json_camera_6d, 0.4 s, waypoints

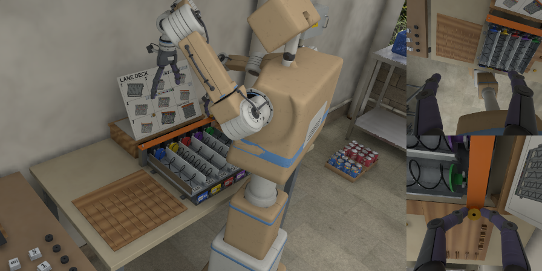R 42 -101 1959, -10 83 55, -72 -44 54, 18, tips 0 -18 145, 0 17 146. L -132 -169 1344, -9 83 55, 52 -43 74, 126, tips 0 75 146, 0 -74 147. Base. Camera 1105, 9 -83 -55
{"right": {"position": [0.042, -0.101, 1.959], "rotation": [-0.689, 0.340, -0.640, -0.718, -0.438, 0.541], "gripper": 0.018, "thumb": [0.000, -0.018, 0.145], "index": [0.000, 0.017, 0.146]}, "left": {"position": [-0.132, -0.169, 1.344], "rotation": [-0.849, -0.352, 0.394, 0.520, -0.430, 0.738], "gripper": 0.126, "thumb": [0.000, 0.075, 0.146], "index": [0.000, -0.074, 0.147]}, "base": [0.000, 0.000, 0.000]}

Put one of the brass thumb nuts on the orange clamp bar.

{"right": {"position": [0.044, -0.103, 1.962], "rotation": [-0.994, -0.044, -0.102, -0.061, -0.553, 0.831], "gripper": 0.004, "thumb": [0.000, 0.011, 0.129], "index": [0.000, -0.024, 0.120]}, "left": {"position": [-0.132, -0.170, 1.345], "rotation": [-0.849, -0.352, 0.394, 0.520, -0.430, 0.738], "gripper": 0.126, "thumb": [0.000, 0.075, 0.146], "index": [0.000, -0.074, 0.147]}, "base": [0.000, 0.000, -0.001]}
